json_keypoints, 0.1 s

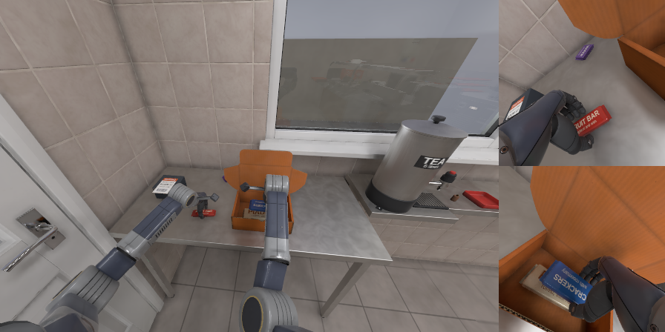R 626 -19 87, 0 0 -100, 100 0 0, 50, tips 15 14 124, 21 79 125, 4 78 125, -12 78 122, -28 75 109. L 618 273 22, -1 0 -100, -99 -12 1, 43, tips 15 -17 124, 21 -76 126, 4 -75 125, -12 -76 122, -28 -78 109. Base. Camera 123 11 626, 82 8 -56, 10 -100 0
{"right": {"points": [626.2, -18.3, 206.7, 591.2, -18.6, 86.8, 660.9, -18.6, 86.7], "thumb": [15.5, 13.7, 124.5], "index": [20.7, 78.6, 125.2], "middle": [4.3, 78.2, 125.5], "ring": [-12.1, 78.0, 122.0], "little": [-27.6, 74.5, 109.5]}, "left": {"points": [619.0, 273.8, 141.9, 586.9, 269.4, 22.1, 649.6, 277.1, 21.7], "thumb": [14.7, -17.2, 124.5], "index": [21.1, -75.5, 125.7], "middle": [3.7, -75.2, 125.0], "ring": [-12.2, -75.7, 122.0], "little": [-27.5, -77.9, 109.5]}, "base": [0.0, 0.0, 0.000]}

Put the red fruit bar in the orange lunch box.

{"right": {"points": [627.3, -18.4, 179.3, 600.0, -18.6, 59.3, 654.9, -18.6, 59.3], "thumb": [16.1, 35.5, 121.1], "index": [21.0, 68.1, 124.3], "middle": [3.9, 70.5, 124.3], "ring": [-12.5, 75.9, 122.0], "little": [-27.6, 75.0, 109.4]}, "left": {"points": [618.3, 273.5, 136.5, 599.4, 270.7, 16.6, 636.0, 275.2, 16.4], "thumb": [14.7, -27.2, 124.5], "index": [21.1, -62.8, 125.7], "middle": [3.7, -63.1, 125.1], "ring": [-12.2, -63.5, 122.0], "little": [-27.5, -66.6, 109.5]}, "base": [0.1, -0.2, 0.000]}
